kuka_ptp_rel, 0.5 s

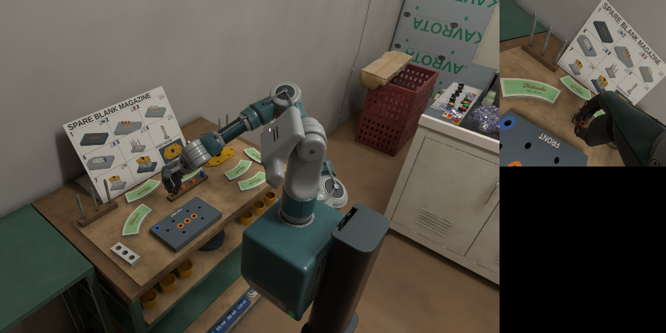R joints 116 36 -120 115 63 -63 89, 547 -65 94, 1 0 -100, 100 -2 1, 7, tips 16 36 124, 24 57 125, 6 60 126, -10 42 56, -22 41 51. Torso joints 635. Base. Camera -206 537 936, 47 -64 -61, -78 -62 5

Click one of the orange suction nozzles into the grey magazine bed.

PTP_REL {A1 -0.29, A2 -6.83, A3 2.28, A4 11.23, A5 -2.49, A6 -8.26, A7 16.47}
GRIP(0.0)
SET_thumb({thumb_x 0.9, thumb_y 3.9, thumb_z -1.1})
SET_index({index_x 0.4, index_y -1.3, index_z -0.1})
SET_middle({middle_x 0.3, middle_y -1.2, middle_z -0.8})
SET_ring({ring_x 0.3, ring_y 2.0, ring_z -1.1})
